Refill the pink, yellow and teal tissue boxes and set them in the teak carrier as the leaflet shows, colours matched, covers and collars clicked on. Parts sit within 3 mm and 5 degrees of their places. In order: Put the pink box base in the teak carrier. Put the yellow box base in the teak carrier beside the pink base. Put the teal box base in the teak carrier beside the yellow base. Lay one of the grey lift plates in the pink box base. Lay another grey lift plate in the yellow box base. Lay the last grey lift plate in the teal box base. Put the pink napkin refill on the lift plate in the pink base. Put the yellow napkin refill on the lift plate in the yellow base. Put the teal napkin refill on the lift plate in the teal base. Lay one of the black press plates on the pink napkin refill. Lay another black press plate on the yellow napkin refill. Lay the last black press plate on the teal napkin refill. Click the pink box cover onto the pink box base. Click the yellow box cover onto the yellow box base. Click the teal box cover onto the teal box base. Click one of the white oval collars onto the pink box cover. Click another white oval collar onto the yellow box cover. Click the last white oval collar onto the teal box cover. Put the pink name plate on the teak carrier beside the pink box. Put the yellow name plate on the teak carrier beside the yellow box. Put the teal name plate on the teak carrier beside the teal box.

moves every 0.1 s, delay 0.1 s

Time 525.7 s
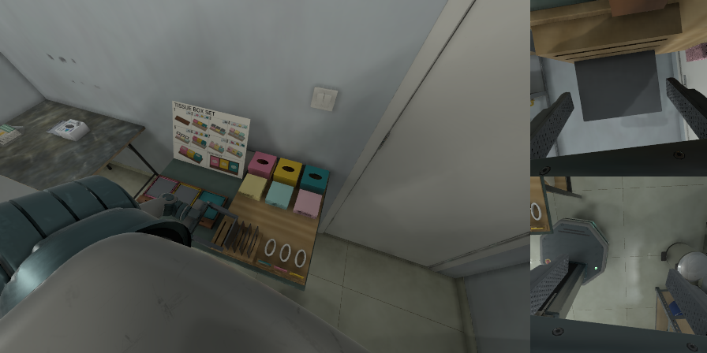C555 R610577252500600500586500449128e661538190 L468691317591526468534500594122e374624279

hold
hold
hold
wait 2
L500490499
L500480499
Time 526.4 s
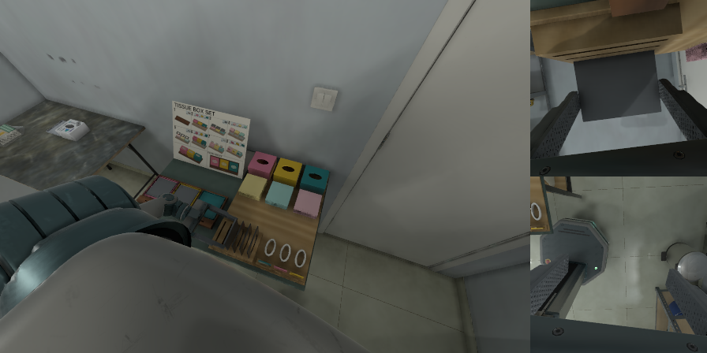C555 R610577252500600500586500449128e661538190 L468691317591526468534500594103e374624279

L499465499e481477503
L498457501501500501500
L495462506503500507500
L491472512505500514500
L488487517507500519500
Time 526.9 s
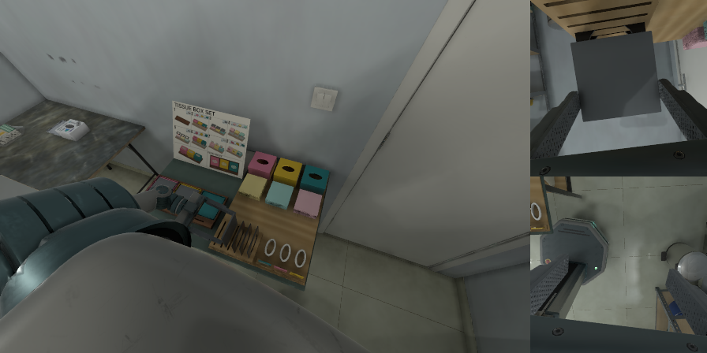C555 R610577252500600500586500449128e661538190 L468680318590529468533500594103e366615280

L487497520508500521500
L486505521508500522500
L486508521508500523500
L485511521509500523500
L484512520509500523500
